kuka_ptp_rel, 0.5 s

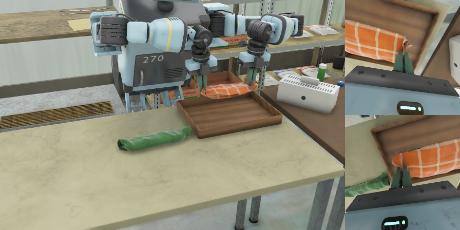R joints 140 5 -98 101 107 -76 91, 403 71 136, 0 7 -100, -3 100 7, 4. L joints 126 66 -84 128 100 -94 63, 405 277 138, 1 -7 -100, -1 100 -7, 3. Torso joints 351. Base. Camera 1639 -414 757, -84 25 -49, 28 96 0

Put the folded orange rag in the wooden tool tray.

R: PTP_REL {A1 -1.01, A2 -0.90, A3 -0.90, A4 0.87, A5 -1.32, A6 1.11, A7 1.75}
R: GRIP(0.0)
L: PTP_REL {A1 -1.65, A2 1.16, A3 -0.68, A4 1.67, A5 -1.71, A6 1.16, A7 0.14}
L: GRIP(0.6)
SET_base({forward 0.0, left 0.3, turn_left 0.02})
